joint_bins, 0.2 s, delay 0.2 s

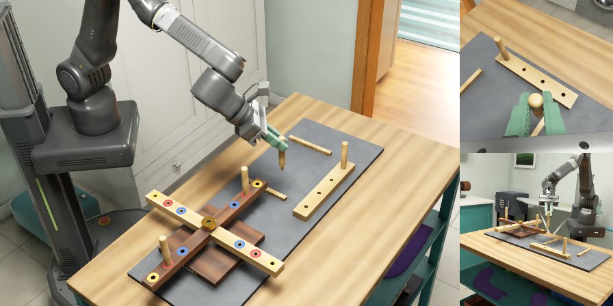R joints 39 39 73 42 38 116, 594 -383 191, 68 -3 -73, -4 -100 0, 14. Torso joints 482. Camera 485 -1423 1013, -1 78 -63, 100 -4 -8

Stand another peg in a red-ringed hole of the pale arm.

145 121 140 137 136 107 1 128
